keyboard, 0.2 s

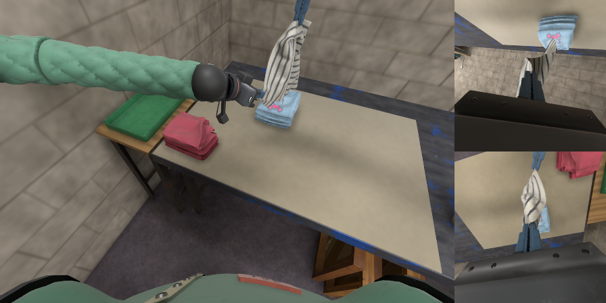R 192 200 606, 1 100 2, -91 0 42, 2. L 100 374 518, 70 50 51, -59 2 80, 2. Base. Head 0 52. Camera 1522, 0 79 61, 100 0 0

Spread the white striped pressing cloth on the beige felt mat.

R> a1 f12 w1 k1 z2 L> a3 f1 s14 k2 q6 j3 x2
